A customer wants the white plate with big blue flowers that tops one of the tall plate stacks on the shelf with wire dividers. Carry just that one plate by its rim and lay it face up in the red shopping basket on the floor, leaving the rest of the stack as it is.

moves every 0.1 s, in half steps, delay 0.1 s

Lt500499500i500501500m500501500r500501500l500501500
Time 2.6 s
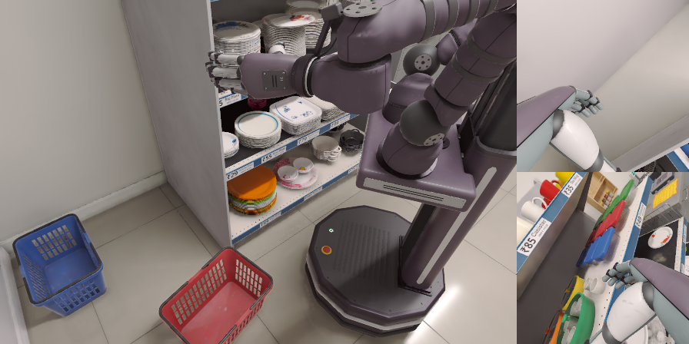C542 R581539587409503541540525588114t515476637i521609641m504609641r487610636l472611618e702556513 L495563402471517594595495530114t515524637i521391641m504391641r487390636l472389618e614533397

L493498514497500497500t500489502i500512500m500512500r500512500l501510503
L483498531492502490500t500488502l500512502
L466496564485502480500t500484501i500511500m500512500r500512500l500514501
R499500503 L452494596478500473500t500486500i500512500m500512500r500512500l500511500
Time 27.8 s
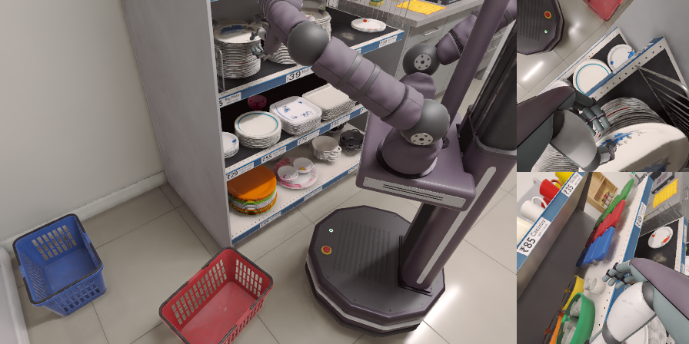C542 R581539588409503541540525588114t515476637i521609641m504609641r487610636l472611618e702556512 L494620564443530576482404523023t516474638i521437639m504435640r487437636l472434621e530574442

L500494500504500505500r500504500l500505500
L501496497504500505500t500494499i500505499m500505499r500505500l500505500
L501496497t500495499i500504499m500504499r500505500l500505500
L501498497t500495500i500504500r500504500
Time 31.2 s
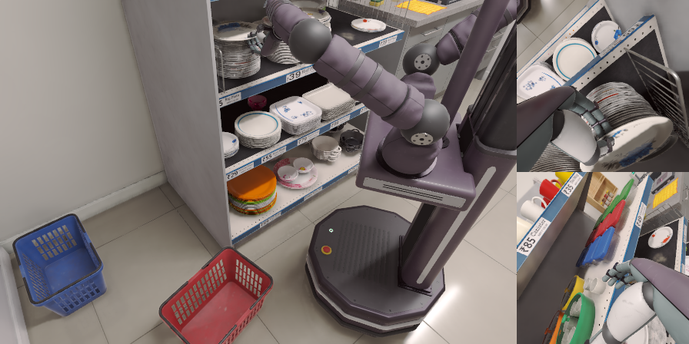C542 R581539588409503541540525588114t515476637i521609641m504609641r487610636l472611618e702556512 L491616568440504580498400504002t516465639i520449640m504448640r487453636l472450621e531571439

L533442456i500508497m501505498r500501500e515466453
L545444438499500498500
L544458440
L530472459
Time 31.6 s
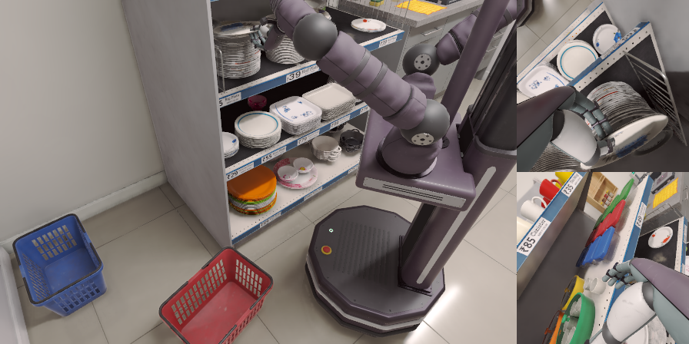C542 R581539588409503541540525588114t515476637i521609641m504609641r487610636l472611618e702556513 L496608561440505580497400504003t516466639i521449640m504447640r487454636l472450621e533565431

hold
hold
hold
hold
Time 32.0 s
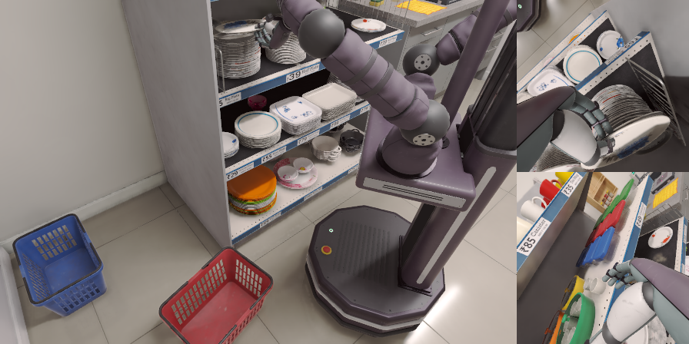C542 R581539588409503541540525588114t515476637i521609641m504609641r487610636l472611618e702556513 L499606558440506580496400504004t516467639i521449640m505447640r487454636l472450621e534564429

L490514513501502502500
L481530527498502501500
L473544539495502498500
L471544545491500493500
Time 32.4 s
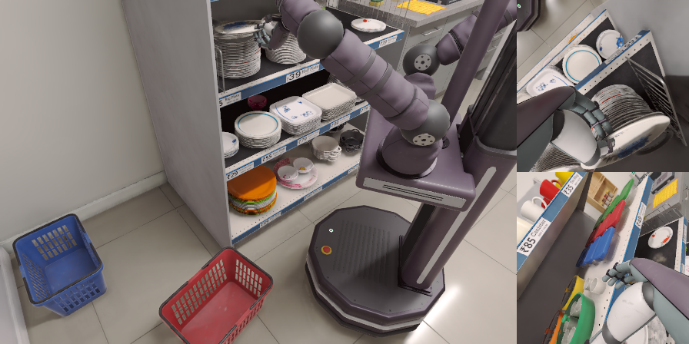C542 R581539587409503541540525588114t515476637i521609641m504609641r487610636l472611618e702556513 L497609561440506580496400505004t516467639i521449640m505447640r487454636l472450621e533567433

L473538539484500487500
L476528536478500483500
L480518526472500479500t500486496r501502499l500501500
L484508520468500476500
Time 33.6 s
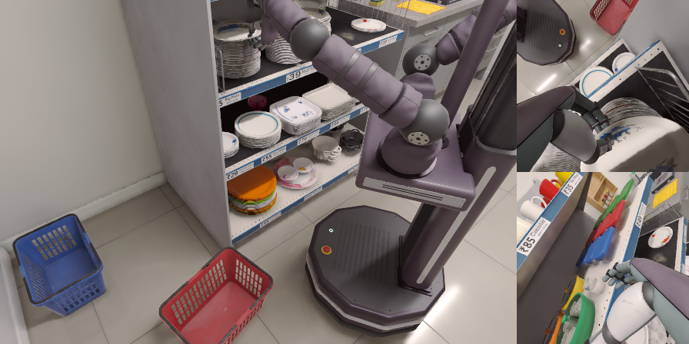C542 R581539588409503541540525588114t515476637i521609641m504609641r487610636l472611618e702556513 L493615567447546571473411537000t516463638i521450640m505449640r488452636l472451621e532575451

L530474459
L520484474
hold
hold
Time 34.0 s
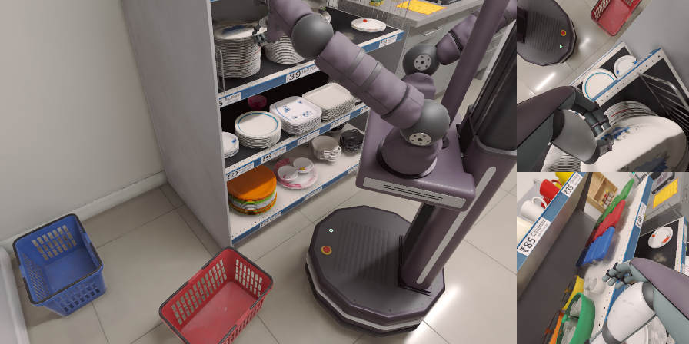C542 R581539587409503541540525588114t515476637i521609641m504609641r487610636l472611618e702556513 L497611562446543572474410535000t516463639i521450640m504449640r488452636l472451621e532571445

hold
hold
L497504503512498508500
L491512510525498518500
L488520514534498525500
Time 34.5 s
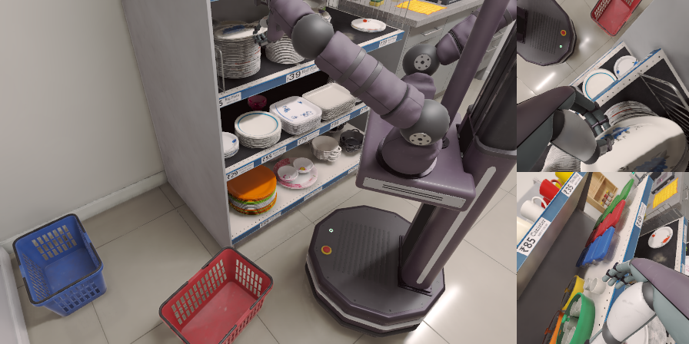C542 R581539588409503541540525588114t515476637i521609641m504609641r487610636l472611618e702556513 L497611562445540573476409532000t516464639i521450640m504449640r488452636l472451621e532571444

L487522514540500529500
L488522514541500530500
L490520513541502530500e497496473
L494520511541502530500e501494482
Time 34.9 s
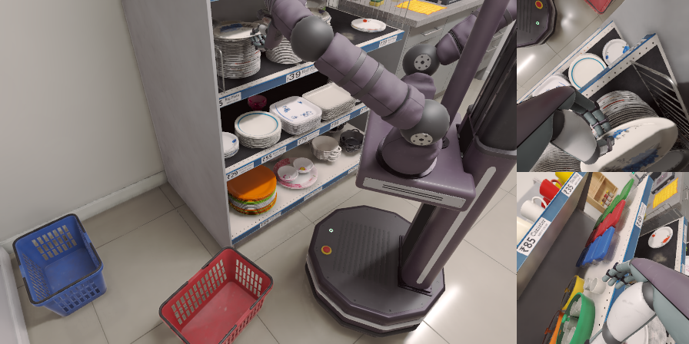C542 R581539588409503541540525588114t515476637i521609641m504609641r487610636l472611618e702556513 L494614565440516578491401513001t516465639i521450640m504449640r488453636l472451621e531570439

L497520508541502530500t501485494r500501500e502494490
L499520503541502530500e500498496
L502518499541502530500
L502516499541502530500
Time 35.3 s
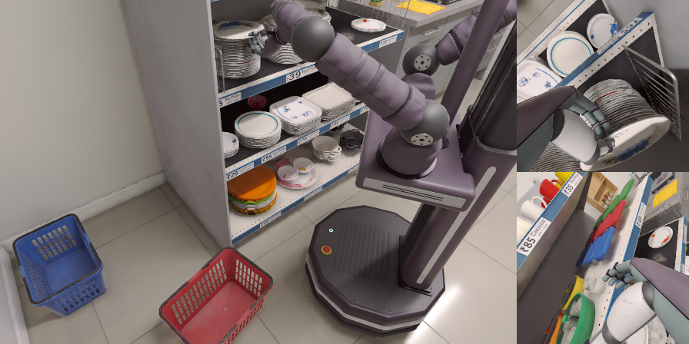C542 R581539588409503541540525588114t515476637i521609641m504609641r487610636l472611618e702556513 L493616567439492579505400494002t516466639i521450640m504448640r488454636l472451621e531570437

L502510499543502530500
L504502500540500529500
L506492498537500526500
L507482495527500519500
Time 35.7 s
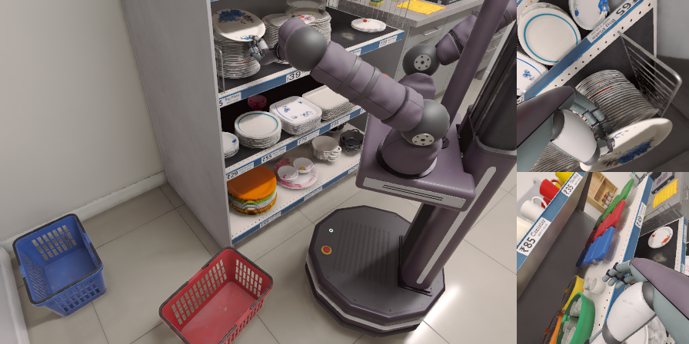C542 R581539588409503541540525588114t515476637i521609641m504609641r487610636l472611618e702556513 L493618567444463574522407471002t516466639i521449640m504449640r488453636l472451621e526579437

L508474492m500502500
L508476492i498511495r500501500
hold
Li499508496r500502499
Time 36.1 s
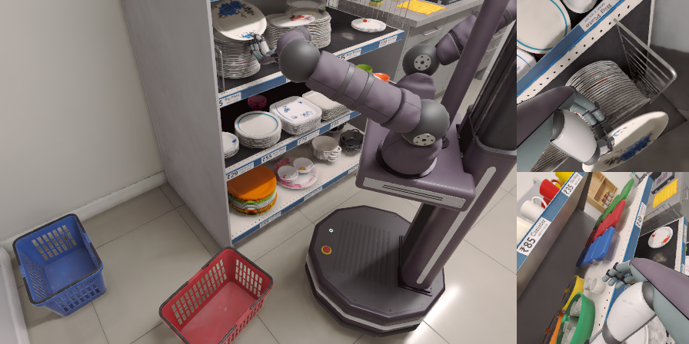C542 R581539588409503541540525588114t515476637i521609641m504609641r487610636l472611618e702556513 L494614566446454571527411463000t515465639i521450640m504450640r488453636l472451621e525582436

L501496497501500502500
hold
hold
L479500481502510504500
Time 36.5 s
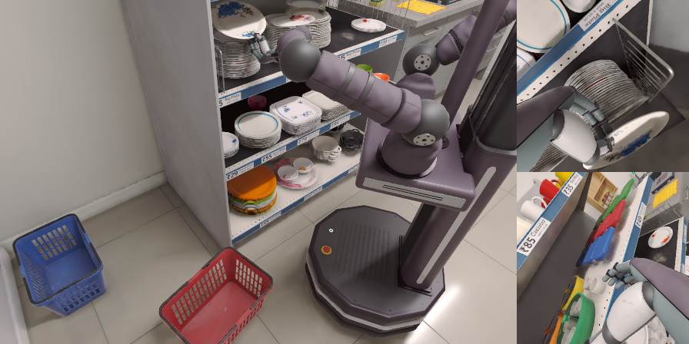C542 R581539588409503541540525588114t515476637i521609641m504609641r487610636l472611618e702556513 L494614566447453571528412463000t515465639i521450640m504450640r488454636l472451621e525581436

L455504465504520505500
L425510456506528504500
L413516458506534504500
L422520474506532504500
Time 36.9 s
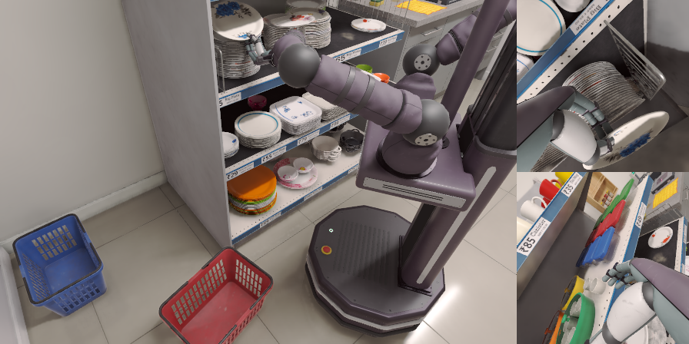C542 R581539587409503541540525588114t515476637i521609641m504609641r487610636l472611618e702556513 L487615561455451575525413458000t515465639i521450640m504450640r488454636l472451621e523585425

L442520490503526503500
L467512505
L485504511501508502500
L503490501498500501500
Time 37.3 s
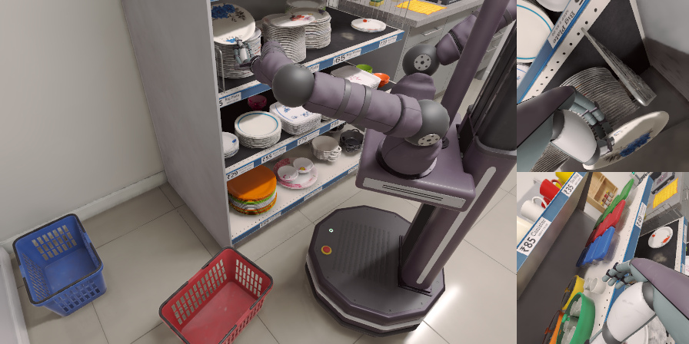C542 R581539587409503541540525588114t515476637i521609641m504609641r487610636l472611618e702556513 L478618560465450579520414454000t515465639i521450640m504450640r488454636l472451621e521591422

L520478490496492500500
L545464483492482497500
L567456485489472494500
L585456490485466491500
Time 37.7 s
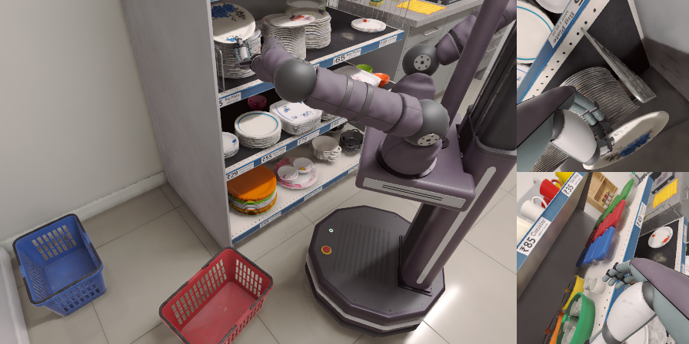C542 R581539587409503541540525588114t515476637i521609641m504609641r487610636l472611618e702556513 L482615559461452579521412457000t515465639i521450640m504450640r488454636l472451621e524581423

L587458496483464490500
L566470498486472493500i499509496r500501500
L540480498
hold
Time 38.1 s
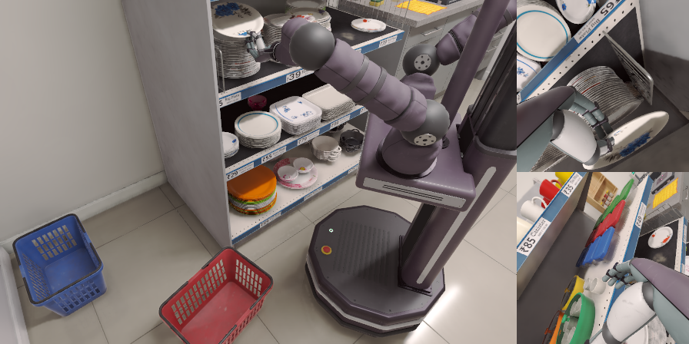C542 R581539588409503541540525588114t515476637i521609641m504609641r487610636l472611618e702556513 L493609559446461575523408469000t515465639i521450640m504450640r487454636l472451621e532568430

hold
Lt501484494r500499500
hold
hold
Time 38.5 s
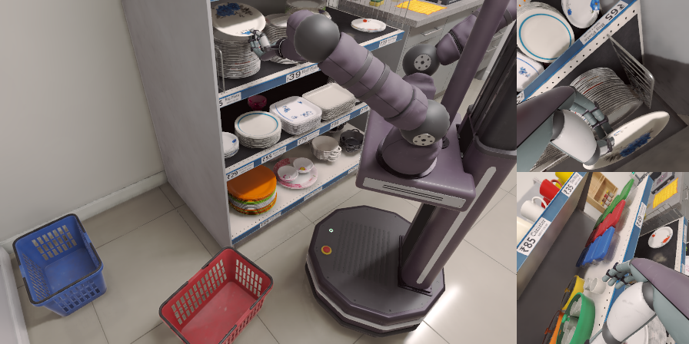C542 R581539587409503541540525588114t515476637i521609641m504609641r487610636l472611618e702556513 L494609558444462574523407470000t515465639i521450640m504450640r487453636l472451621e532567430

Lm500502499r500502500
hold
L502498499
Lm500502500r501500500
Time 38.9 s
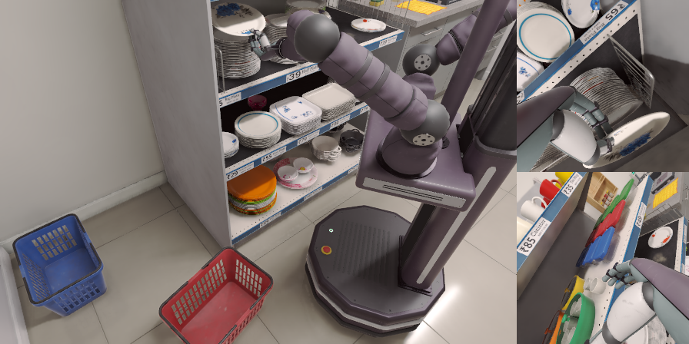C542 R581539587409503541540525588114t515476637i521609641m504609641r487610636l472611618e702556513 L494609558444462574523407470000t515465639i521450640m504449640r487454637l472451621e532567430

hold
hold
L511486480498498496500
L523474458494496492500r500502499e538446471
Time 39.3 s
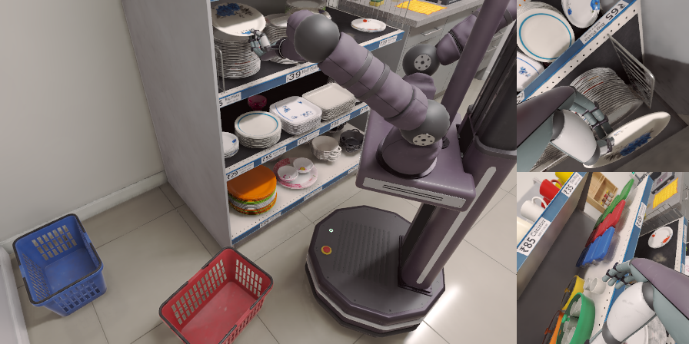C542 R581539588409503541540525588114t515476637i521609641m504609641r487610636l472611618e702556513 L494609559444462574523407470000t515465639i521450640m504449640r488453637l472451621e532567430

L543456426488492488500e566414451
L560448401483486485500e592396435
L574448387480480483500e608394431
L582456379479474481500e617402432
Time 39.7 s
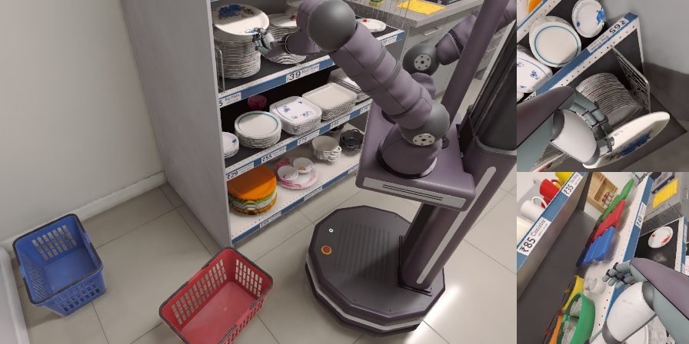C542 R581539588409503541540525588114t515476637i521609641m504609641r487610636l472611618e702556513 L500604547439471573518404478000t515465639i521450640m504449640r488454637l472451621e545552421

L587468377481466480500e618416440
L591482377481462480500
L591500381483458479500
L588516385484456478500
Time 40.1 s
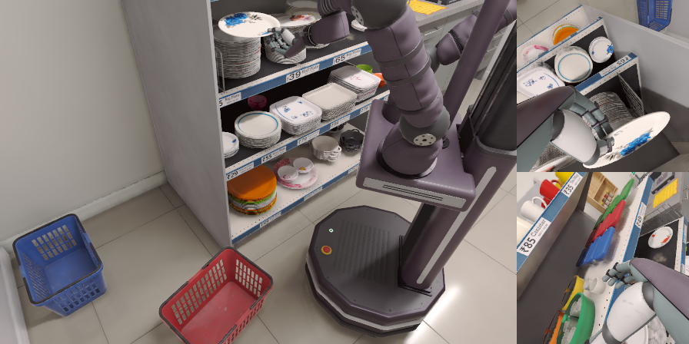C542 R581539587409503541540525588114t515476637i521609641m504609641r487610636l472611618e702556513 L513600528424487564510401491000t515465639i521450640m504449640r488454637l472451621e563540412

L579536389486454478500
L570550393485454476500
L556564396487454473500
L542572400488456472500i499510496r500501500
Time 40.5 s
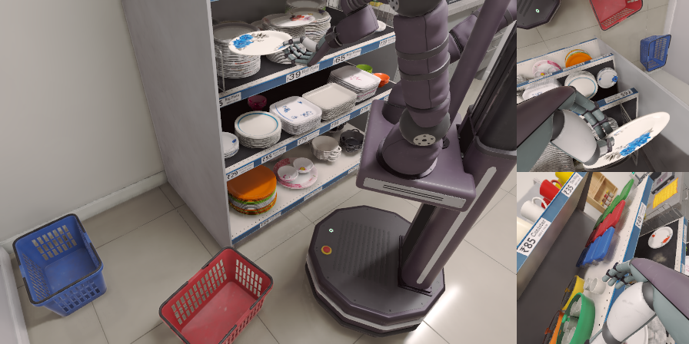C542 R581539587409503541540525588114t515476637i521609641m504609641r487610636l472611618e702556513 L524605512412500547500400499000t515465639i521450640m504449640r488454637l472451621e571536410

L526580402490454472500
L511584402493454473500
L489586402494454474500e462516503
L470586404496454476500
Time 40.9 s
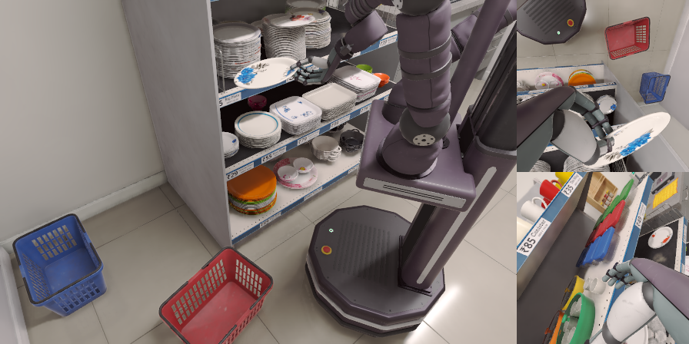C542 R581539587409503541540525588114t515476637i521609641m504609641r487610636l472611618e702556513 L529620493404518521482402503000t515465639i521450640m504449641r487453637l472451621e570537410

L450584406497454477500
L433582409498454479500
L419580410499456483500
L412576413501458487500
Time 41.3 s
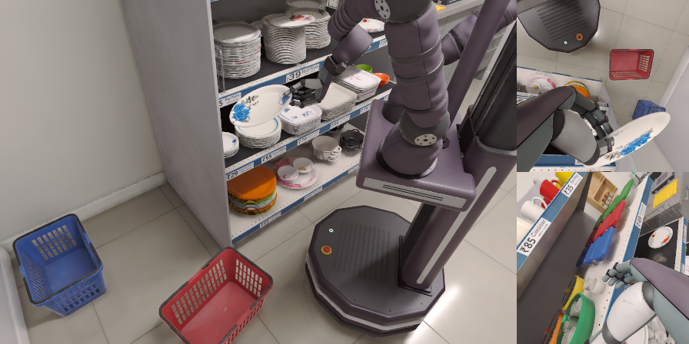C542 R581539587409503541540525588114t515476637i521609641m504609641r487610636l472611618e702556513 L521634477405530497470405499000t515465639i521450640m504449641r487453637l472451621e562541409

L405574414502460488500
L402572416502462490500
L399570414503462492500e444548476
L398568413503464492500
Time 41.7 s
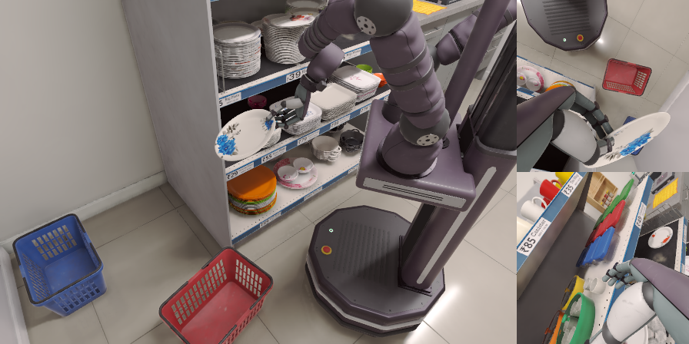C542 R581539587409503541540525588114t515476637i521609641m504609641r487610636l472611618e702556513 L508645465409536479465407491000t515465639i521450640m504449641r487453637l472451621e555545408

L399568410502466495500
L401568409503468497500
L403568408501470497500
L405568408502470499500
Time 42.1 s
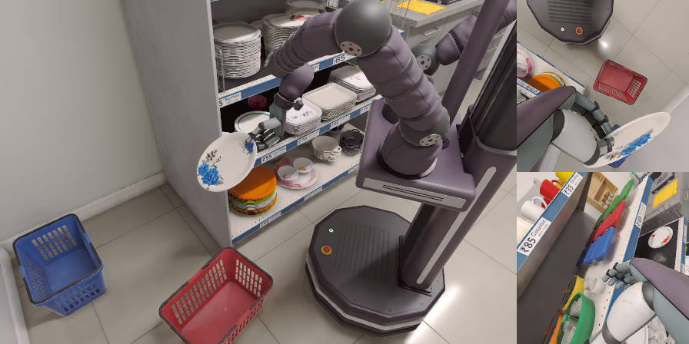C542 R581539587409503541540525588114t515476637i521609641m504609641r487610636l472611618e702556513 L492656450417540462464408483000t515465639i521450640m504449641r487453637l472451621e547553403

L406568405500472500500
L408568404500472500500
L410570403500472500500e455568476
L412568405500474500500
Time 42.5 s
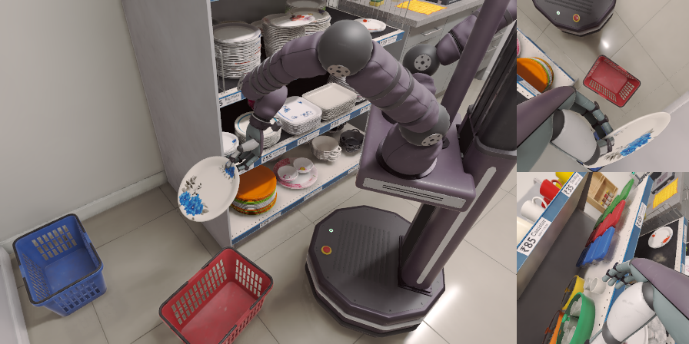C542 R581539587409503541540525588114t515476637i521609641m504609641r487610636l472611618e702556513 L475669433425542448466409476000t515465639i521450640m504449641r487453637l472451621e538564399

L426560416499478503500
L443548433499482503500
L467530457
L484514478
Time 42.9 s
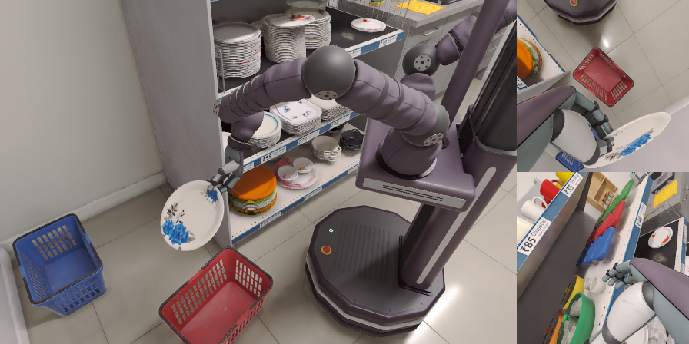C542 R581539587409503541540525588114t515476637i521609641m504609641r487610636l472611618e702556513 L464678419432541439470409472000t515465639i521450640m504449641r487453637l472451621e533573396

hold
hold
L502498499498500501500
hold
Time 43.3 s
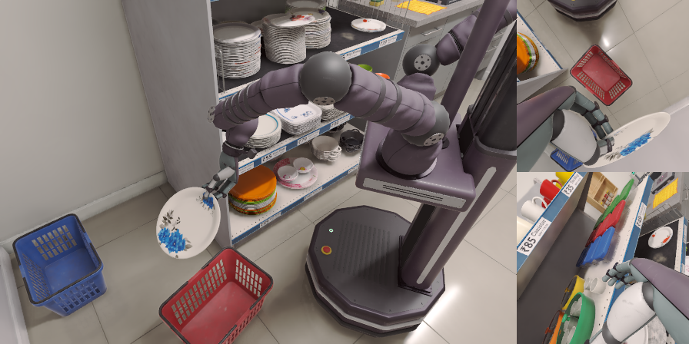C542 R581539587409503541540525588114t515476637i521609641m504609641r487610636l472611618e702556513 L462679417433541438470409472000t515465639i521450640m504449641r487453637l472451621e533573396

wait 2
R502502499 L500500500
R502508499e500508500 L500506500e499510498
R503516501e500518500 L500514500e499518498
R503526501e500528500 L503524501e500528500
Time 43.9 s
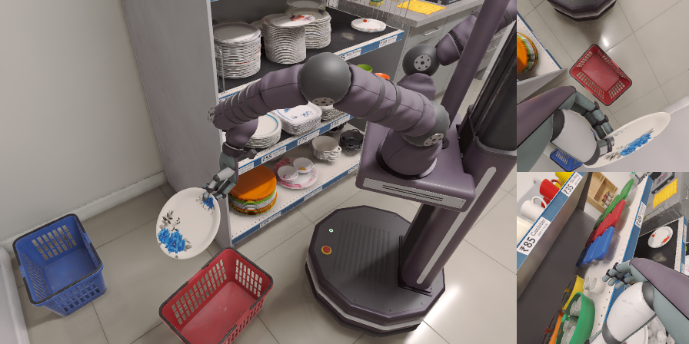C542 R581540587409503541540525588114t515476637i521609641m504609641r487610636l472611618e702557513 L462680417433541438470409472000t515465639i521450640m504449641r487453637l472451621e533574396

R503534501e500536500 L503532501e500536500
R502542499e500544500 L503540501e500544500
R502550499e500552500 L502550499e500550500
R504558498e502558499 L502558499e499558503
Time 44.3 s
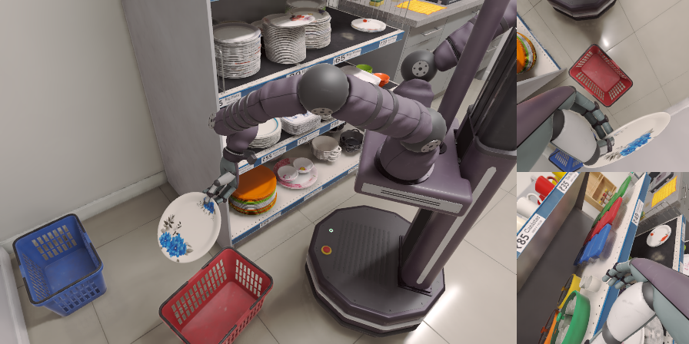C542 R581545587409503541540525588114t515476637i521609641m504609641r487610636l472611618e702562513 L462686417433541438470409472000t515465639i521450640m504449641r487453637l472451621e533579396

R504566500e501560497 L502564499e497562503
R503568501e501560497 L501566502e495564504
R503566501e501560497 L500564500e496562502
R503560501e500558500 L500558500e498560501
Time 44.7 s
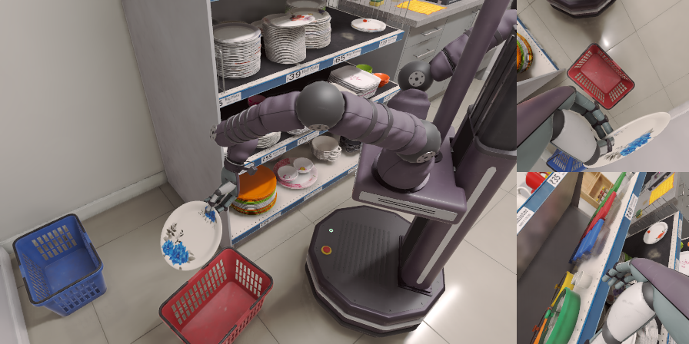C542 R581557587409503541540525588114t515476637i521609641m504609641r487610636l472611618e702573512 L462698418433541438470409472000t515465639i521450640m504449641r487453637l472451621e532591396

R502556499e500558500 L502554499e500556500
R502556499e500558500 L502552499e500556500
R502556499e500558500 L502554499e501556502
R503558501e500558500 L502556499e501558502
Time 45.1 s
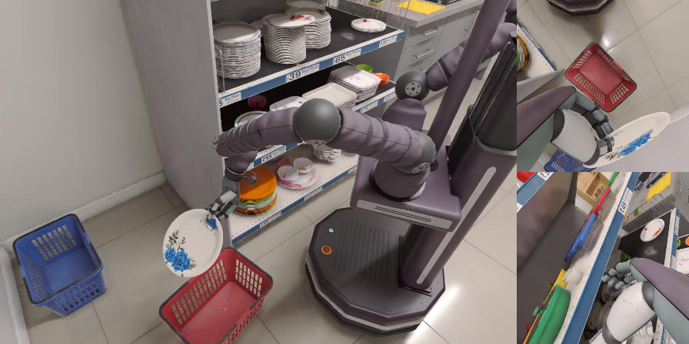C542 R581566587409503541540525588114t515476637i521609641m504609641r487610636l472611618e702582512 L462707417433541438470409472000t515465639i521450640m504449641r487453637l472451621e532600396

R503558501e500558500 L502558499e499558503
R503556501e500558500 L503556501e500558500
R502558499e500558500 L501556502e498558501
R502556499e500558500 L501554502t502484494m500501500r500501499e500558500
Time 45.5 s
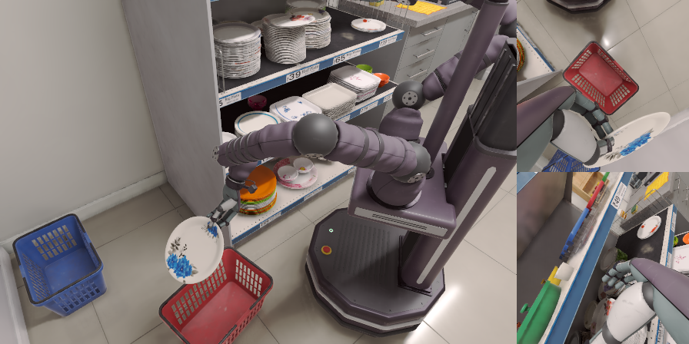C542 R581575587409503541540525588114t515476637i521609641m504609641r487610636l472611618e702592512 L463716417433541438470409472000t515465639i521450640m504449641r487453637l472451621e532610396

R502556499e501558502 L500554500e500556500
R502554499e501558502 L502552499e501554502
R502556499e500558500 L502556499e501556502
R503556501e500558500 L502554499e501558502
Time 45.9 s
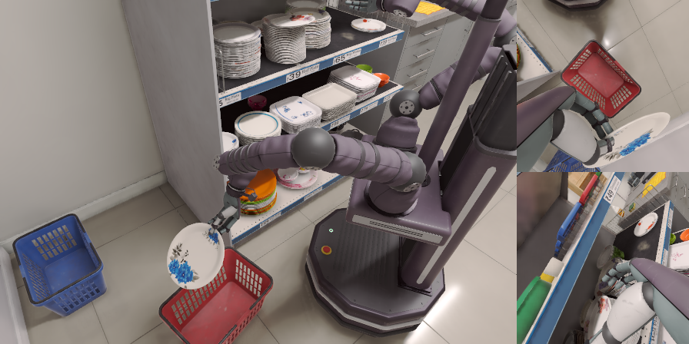C542 R581584587409503541540525588114t515476637i521609641m504609641r487610636l472611618e702601512 L462725417433541438470409472000t515465639i521450640m504449641r487453637l472451621e532619396

R503560501e500560500 L502558499e498560501
R503558501e500558500 L500556500e500558500
R502556499e500558500 L500554500e500558500
R502558499e500558500 L500556500e498558501
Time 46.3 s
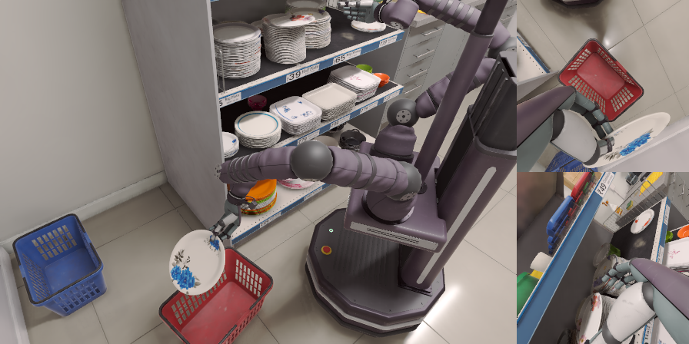C542 R581594587409503541540525588114t515476637i521609641m504609641r487610636l472611618e702610512 L462734417433541438470409472000t515465639i521450640m504449641r487453637l472451621e532628396

R502556499e500558500 L502556499e500556500
R502556499e500558500 L502554499e501556502
R503556501e500558500 L503554501e501556502
R503558501e500558500 L501556502e501558502
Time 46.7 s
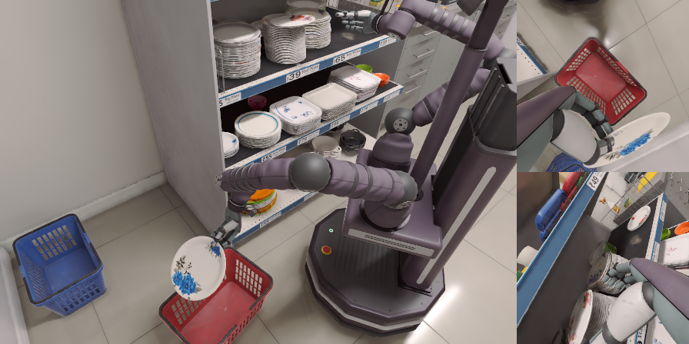C542 R581603587409503541540525588114t515476637i521609641m504609641r487610636l472611618e702619512 L462743417433541438470409472000t515465639i521450640m504449641r487453637l472451621e532637396

R503558501e500558500 L501558502e498560501
R502556499e500558500 L500554500e500558500
R502558499e500558500 L502556499e500558500
R502556499e500558500 L502554499e501556502
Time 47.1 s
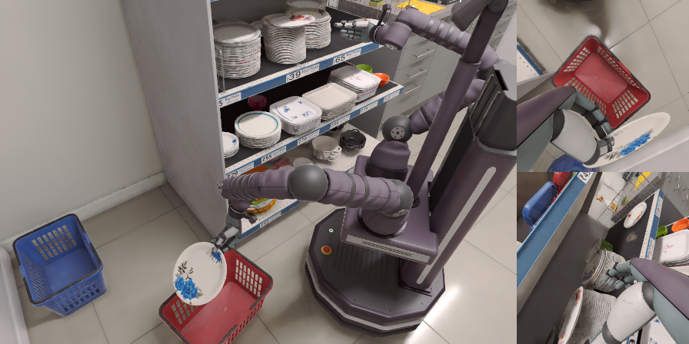C542 R581611587409503541540525588114t515476637i521609641m504609641r487610636l472611618e702626512 L462752417433541438470409472000t516465639i521450640m504449641r487453637l472451621e532644396

R502556499e500558500 L502554499e501556502
R502556499e500558500 L500554500e501556502
R503556501e500558500 L500554500e500556500
R503556501e500558500 L500556500e498558501
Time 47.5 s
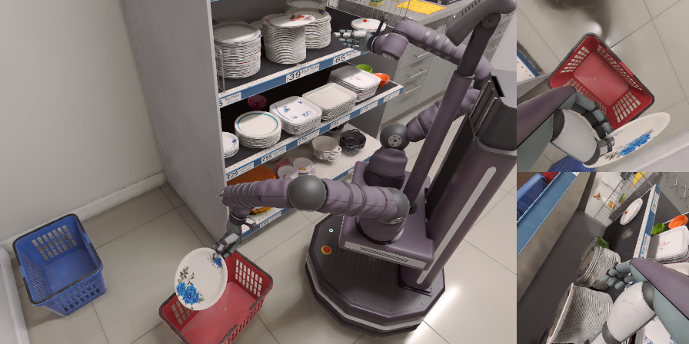C542 R581621587409503541540525588114t515476637i521609641m504609641r487610636l472611618e702637512 L462762417433541438470409472000t516465639i521450640m504449641r487453637l472451621e532655396

R503556501e500558500 L500556500e500558500
R502556499e500558500 L502556499e500558500
R502556499e500558500 L502554499e500556500
R502552499e501556502 L503550501e503554501
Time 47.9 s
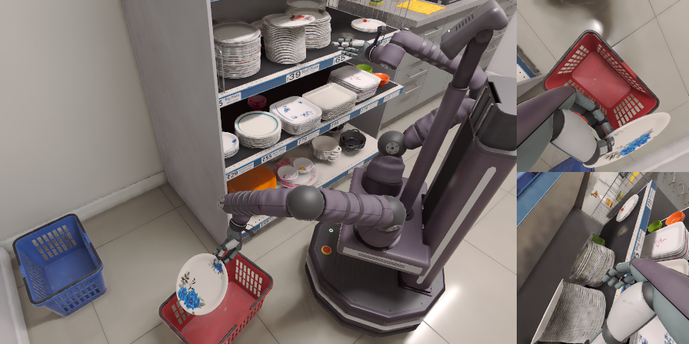C542 R581629587409503541540525588114t515476637i521609641m504609641r487610636l472611618e702644512 L462770417433541438470409472000t516465639i521450640m504449641r487453637l472451621e532662396

R502548499e499556503 L501544502e503550501
R502540499e499550503 L501538502e504544500
R502530499e499540503 L500530500e504536500
R503522501e499526503 L500520500e502524499
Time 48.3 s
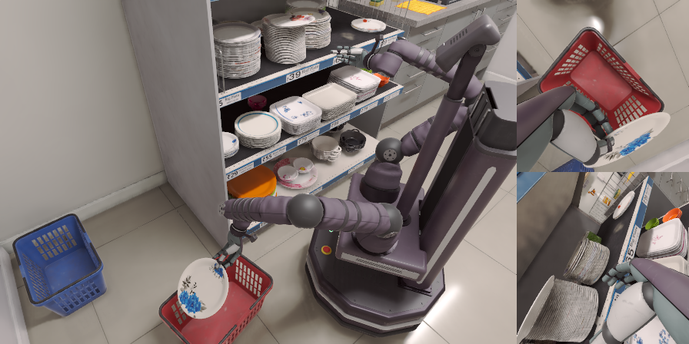C542 R581637587409503541540525588114t515476637i521609641m504609641r487610636l472611618e702653512 L462777417433541438470409472000t516465639i521450640m504449641r487453637l472451621e533671396

L502512499
hold
hold
hold
